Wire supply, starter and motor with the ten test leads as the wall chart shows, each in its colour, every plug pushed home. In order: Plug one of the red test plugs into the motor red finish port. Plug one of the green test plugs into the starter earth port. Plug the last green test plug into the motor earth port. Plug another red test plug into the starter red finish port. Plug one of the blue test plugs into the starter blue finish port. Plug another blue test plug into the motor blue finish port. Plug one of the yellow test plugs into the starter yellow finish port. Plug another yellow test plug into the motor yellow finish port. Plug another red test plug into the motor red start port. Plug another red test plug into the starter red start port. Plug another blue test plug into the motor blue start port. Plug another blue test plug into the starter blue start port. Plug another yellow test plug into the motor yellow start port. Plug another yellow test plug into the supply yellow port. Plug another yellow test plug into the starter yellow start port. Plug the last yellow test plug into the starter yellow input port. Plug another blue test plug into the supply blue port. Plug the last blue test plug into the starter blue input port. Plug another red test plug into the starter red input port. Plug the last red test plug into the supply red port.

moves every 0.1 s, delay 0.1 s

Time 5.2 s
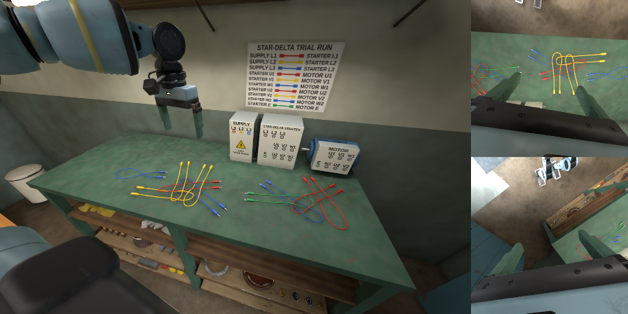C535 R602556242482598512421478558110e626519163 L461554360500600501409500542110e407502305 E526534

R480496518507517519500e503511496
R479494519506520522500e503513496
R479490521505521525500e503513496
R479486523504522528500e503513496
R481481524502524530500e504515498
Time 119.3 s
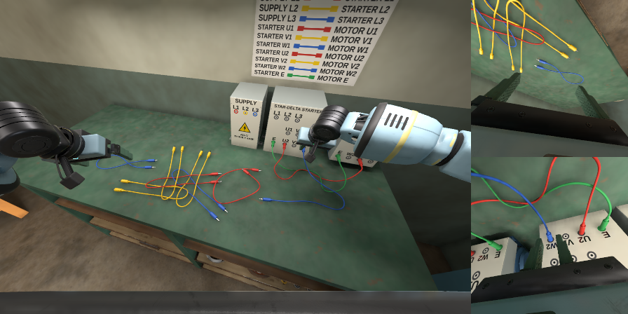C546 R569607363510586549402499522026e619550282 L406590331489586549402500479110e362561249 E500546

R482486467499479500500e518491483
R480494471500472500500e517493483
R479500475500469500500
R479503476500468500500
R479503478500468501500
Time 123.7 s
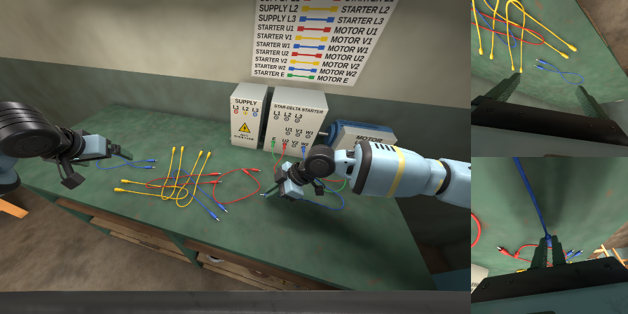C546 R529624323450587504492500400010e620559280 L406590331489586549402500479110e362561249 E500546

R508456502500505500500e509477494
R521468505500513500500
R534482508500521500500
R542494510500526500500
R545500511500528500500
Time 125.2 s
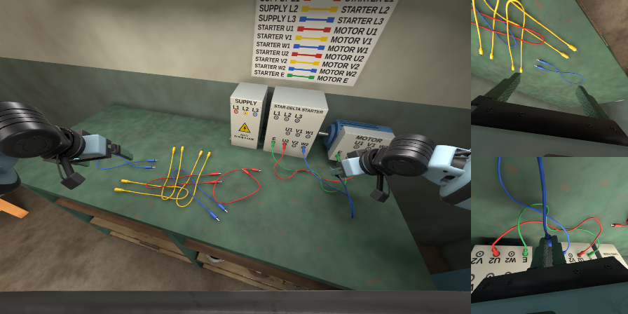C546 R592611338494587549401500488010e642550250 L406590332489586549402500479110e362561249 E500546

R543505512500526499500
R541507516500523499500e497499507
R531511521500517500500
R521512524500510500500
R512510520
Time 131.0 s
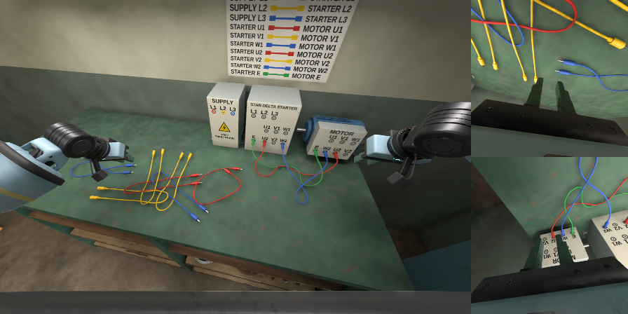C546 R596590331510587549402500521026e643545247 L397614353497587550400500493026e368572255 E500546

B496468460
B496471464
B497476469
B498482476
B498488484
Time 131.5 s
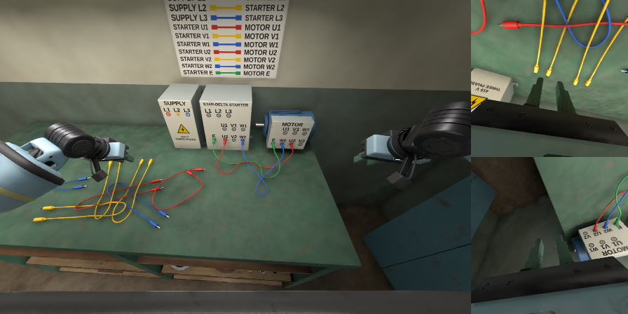C546 R596590331510587549402500521026e644545246 L397613353496587550400500492026e368572257 E500546

hold
hold
hold
hold
L501500500
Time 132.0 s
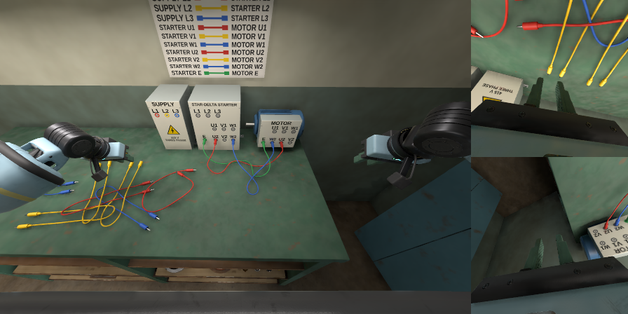C546 R596590331510587549402500521026e644545247 L397614353497587550400500493026e368571256 E500546

hold
hold
hold
L498505507
L496511515
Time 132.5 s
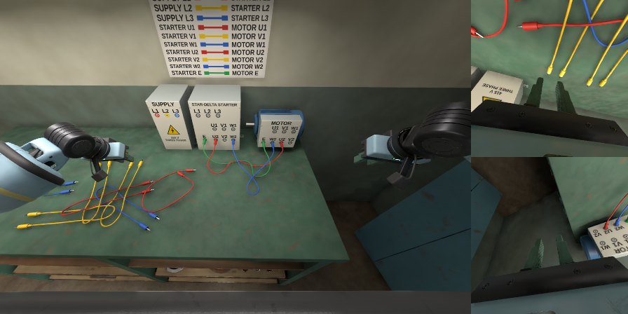C546 R596590331510587549402500521026e643545247 L397614353497587550400500493026e368572256 E500546

L495519518
L495523517
L497520510
L499512504
L499505500
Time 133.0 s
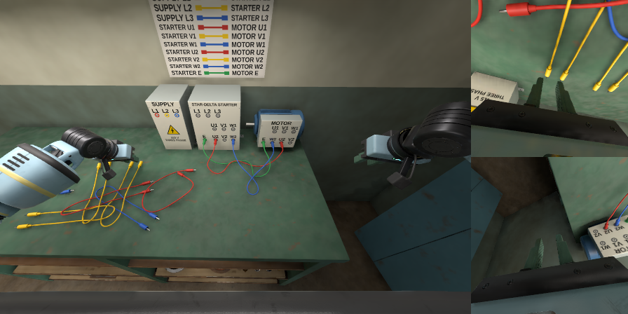C546 R596590331510587549402500521026e643545247 L394623361497587550400500493026e372576260 E500546

hold
hold
hold
hold
L501506503
L502512505
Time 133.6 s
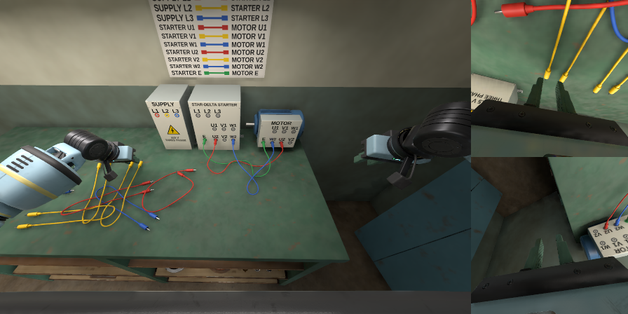C546 R596590331510587549402500521026e643545247 L394624361496586550400500493026e372577260 E500546

L502518507
L502518508500501500500
L502514506
L501509504500500500493
L500504502500500500500
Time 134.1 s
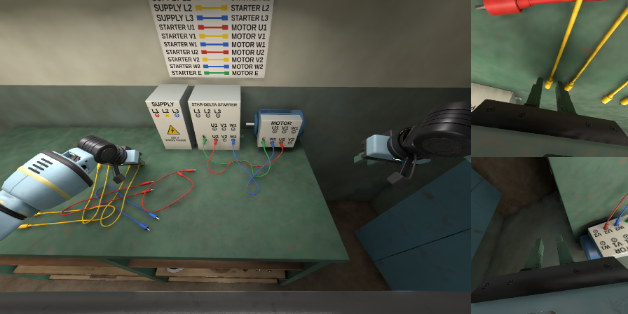C546 R596590331510587549402500521026e643545247 L395632365497587550400500494025e376580263 E500546

hold
hold
L500501501500500500481
hold
L501501500
hold
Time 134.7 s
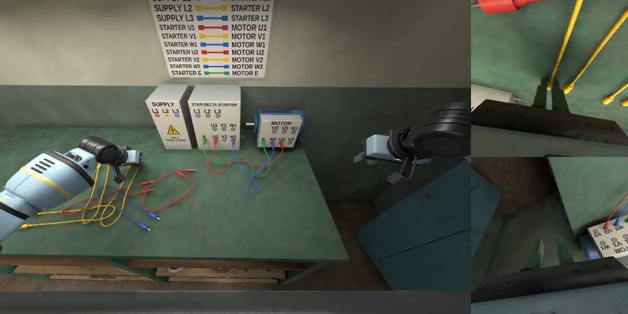C546 R596590331510587549402500521026e643545247 L395633365497587550400500494011e377581264 E500546

L501500499
L501494496
L500486492
L499475485501501500500
L499466480501502500500
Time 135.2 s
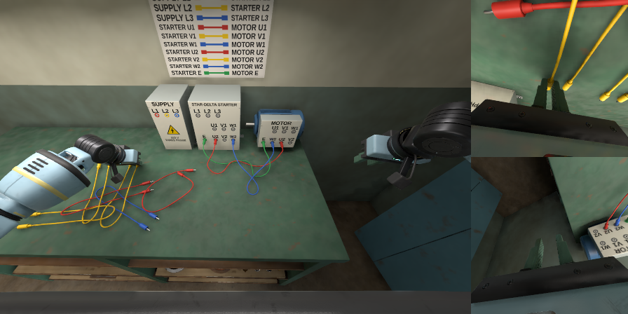C546 R596590331510587549402500521026e643545247 L396629362497587550400500494010e375579262 E500546

L499460478501503500500
L500456479502505500500e481476482
L501452480504508500500e481473480
L501448481505511500500
L501445483507514500500
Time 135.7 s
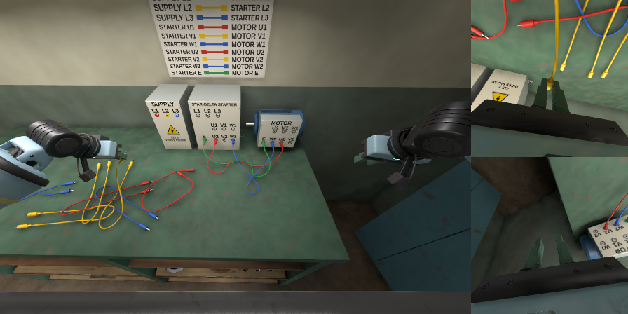C546 R596590331510587549402500521026e643545247 L396605351502584555400500504010e365568252 E500546

L501444485508516499500
L501442486508518498500
L501441487509518497500
L501440487509518497500
L501440487509518497500
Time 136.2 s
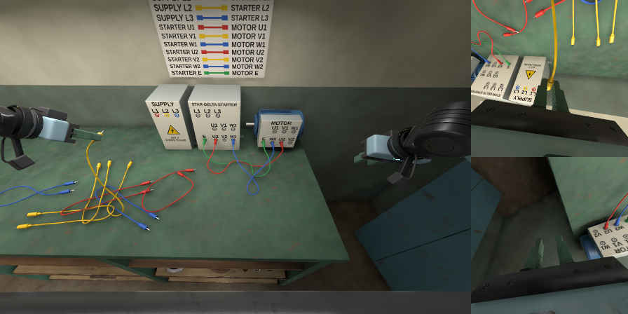C546 R596590331510587549402500521026e643545247 L396574343522574563406500533010e358556240 E500546

L501441488509516496500
L501442489509514495500
L501443489508512494500
L500443490508510494500e501495505
L500444491509507494500e501493506
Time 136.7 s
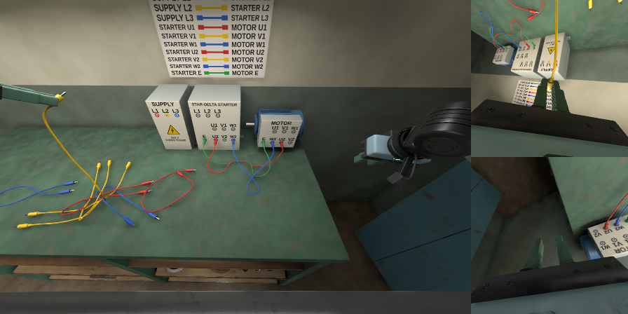C546 R596590331510587549402500521026e643545247 L397543337546561565418500557010e357550236 E500546

L500443492509505493500
L500445492509505493500
L500445493509504493500
L500447493508503493500
L500447493508504492500
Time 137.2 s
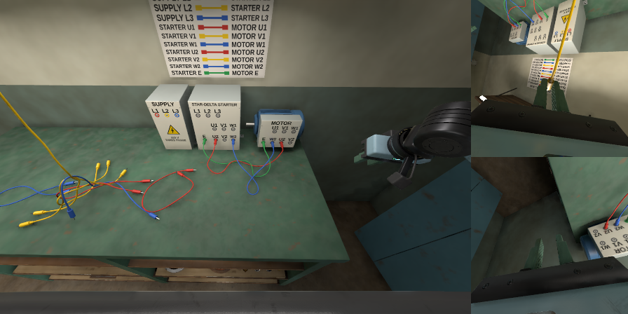C546 R596590331510587549402500521026e643545247 L397509332559541569424500565010e360547246 E500546

L500448493508504493500
L500447493508504493500
L500447493508503492500
L500449494507503492500
L500452494507504493500
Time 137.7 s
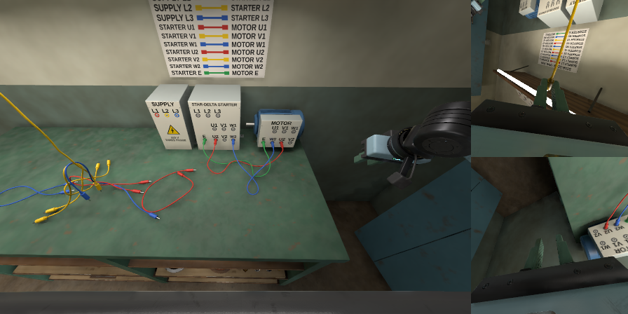C546 R596590331510587549402500521026e643545247 L397483328568524569429500570010e364541256 E500546

L501455494507503494500e510478513
Re500497500 L500463495505502494500e508481508
L500471496504502495500e507483506
L500482498503501497500
L500488498502500498500
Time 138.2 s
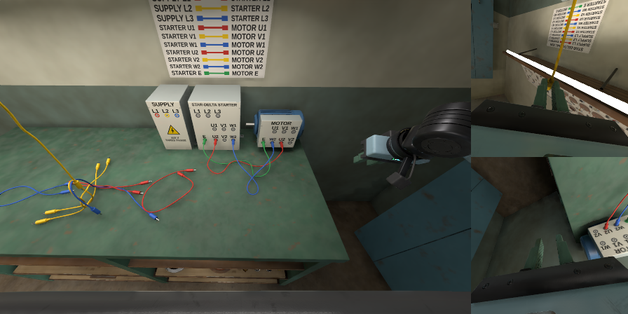C546 R596590331510587549402500521026e643544247 L397462325574510567433500574010e370529263 E500546

hold
hold
hold
hold
hold
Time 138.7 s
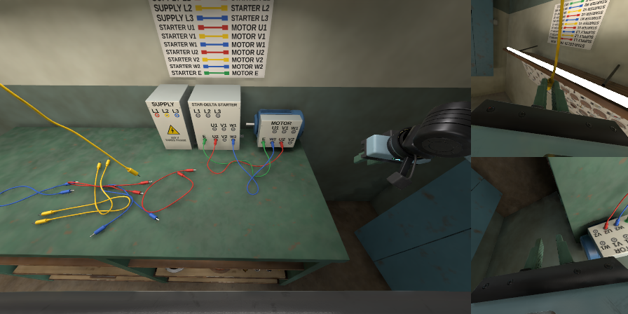C546 R596590331510587549402500521026e643544247 L397461325574509567433500574010e370529263 E500546

hold
hold
hold
hold
hold
